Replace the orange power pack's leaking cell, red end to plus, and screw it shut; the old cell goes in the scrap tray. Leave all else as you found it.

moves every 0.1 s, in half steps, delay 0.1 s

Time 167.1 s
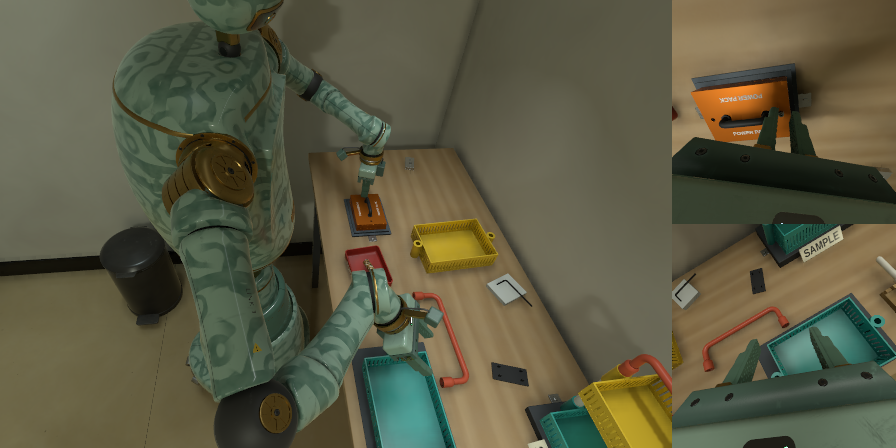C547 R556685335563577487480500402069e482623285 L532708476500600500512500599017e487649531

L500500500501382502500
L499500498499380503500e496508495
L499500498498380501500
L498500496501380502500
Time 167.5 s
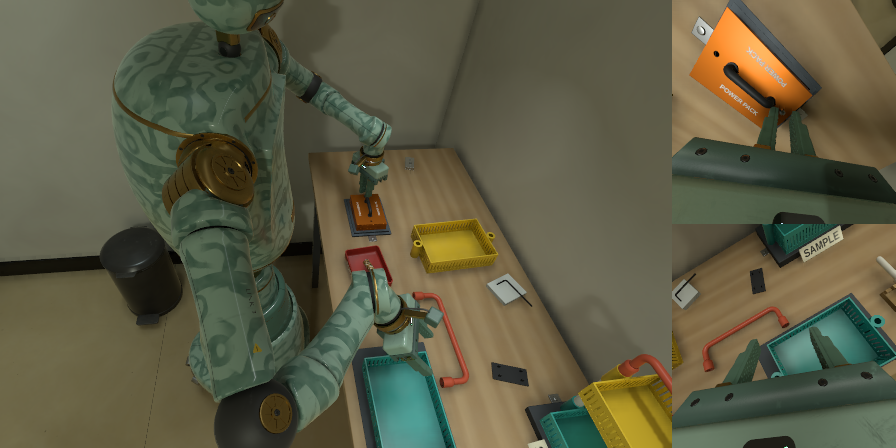C547 R556685335563577487480500402069e482623285 L532708476500600500431500572017e486650531

L500504496501406502500
L501512497500454500500
L500512500
hold
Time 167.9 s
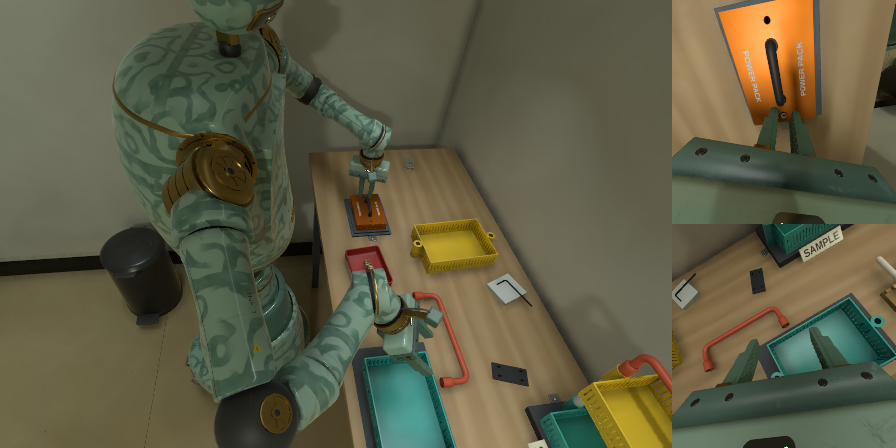C547 R556685335563577487480500402069e482623285 L533710475500600500403500526017e486652530

L500500500500502500483
hold
L500500500500500500500
hold
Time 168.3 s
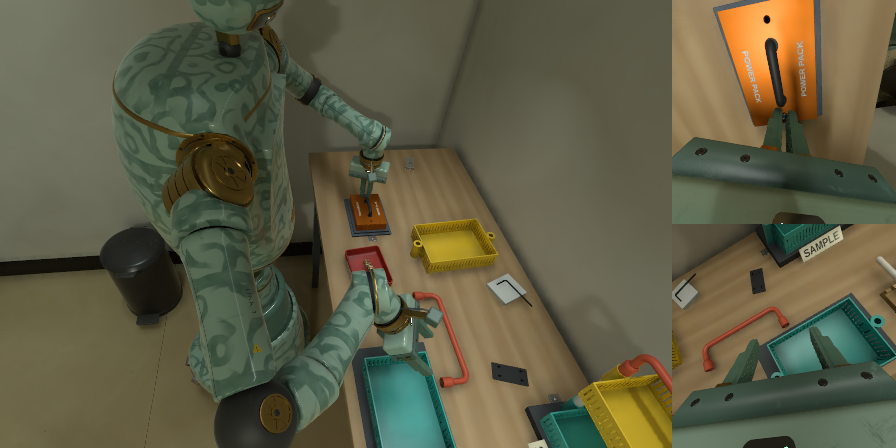C547 R556685335563577487480500402069e482623285 L533710475500600500404500526008e486652529

L498500501500526500500
L500500500499574498500
L500500500499608498500
L500500500501620497500e502500499
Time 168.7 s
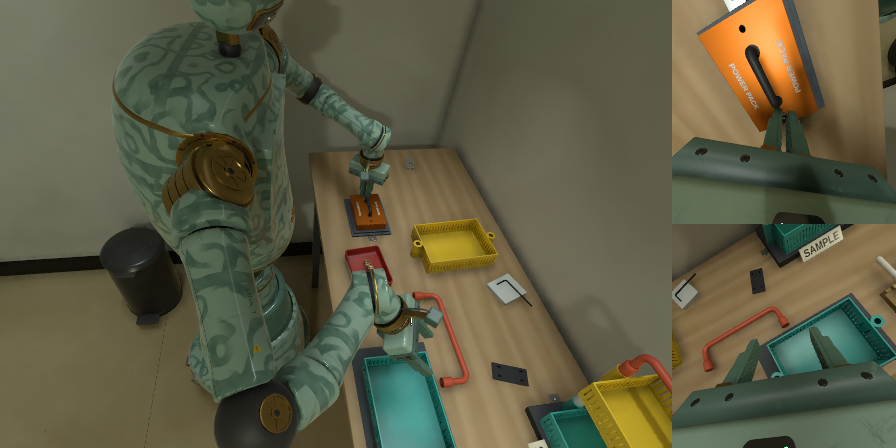C547 R556685335563577487480500402069e482623285 L533710475500600500419500558008e486651530

L498500501501620497500
L497500499501618497500
L497500499501620497500
L500500500500620500500
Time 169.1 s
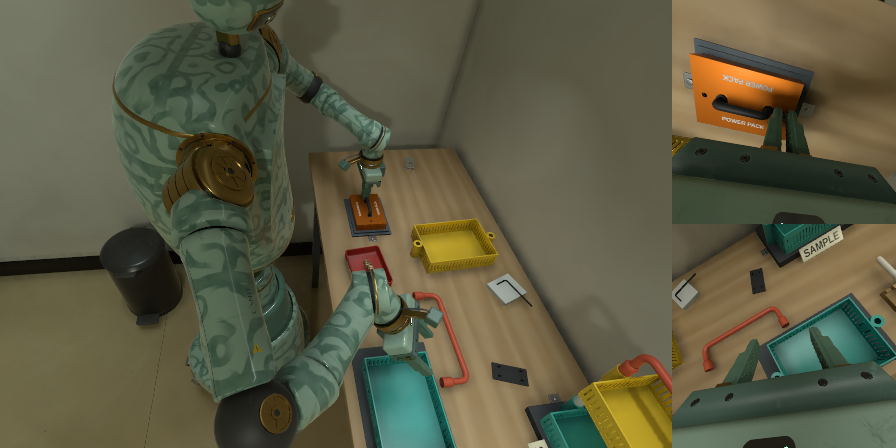C547 R556685335563577487480500402069e482623285 L533710475501600500495500600008e486651530

L500500500500620500500
L498500501501620497500
L497500504501622497500e500498500
L499500503501620497500
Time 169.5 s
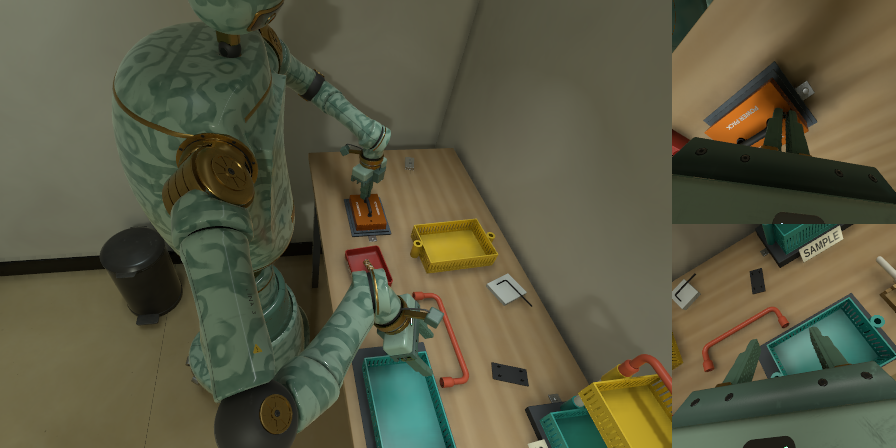C547 R556685335563577487480500402069e482623285 L532710475500600500575500566007e488649531

L499500503501620497500
L502500504501622497500
L502500504501620497500
L502500504501620497500
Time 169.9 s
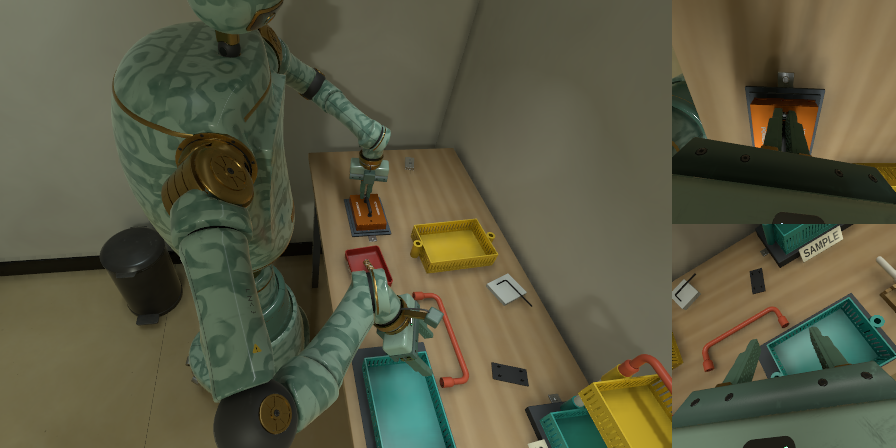C547 R555685335563577487480500402069e482623285 L532710475500600499598500483007e488648531

L502500504501620497500
L504500503501620497500e500500500
L501500502501620497500
L500500500500620496500
